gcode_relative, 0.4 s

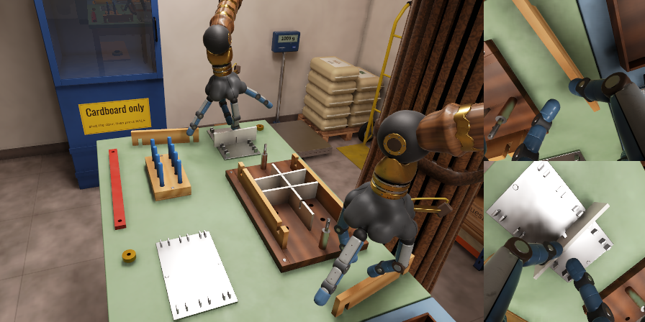R 457 -298 938, -19 -1 -98, -7 100 0, 14, tips 0 -17 179, 145 0 157, 0 17 179, -146 0 157. L 411 358 941, 0 0 -100, -38 92 0, 24, tips 0 22 178, 146 0 157, 0 -22 178, -144 0 159. Base. Camera 829 722 1475, -32 -78 -53, -94 35 5

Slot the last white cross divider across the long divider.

T1 G91 G1 X0.5 Y-0.1 Z-24.4 A0.0 B0.0 C0.0 S13.9
T2 G91 G1 X0.0 Y0.0 Z0.0 A0.0 B0.0 C0.0 S23.6
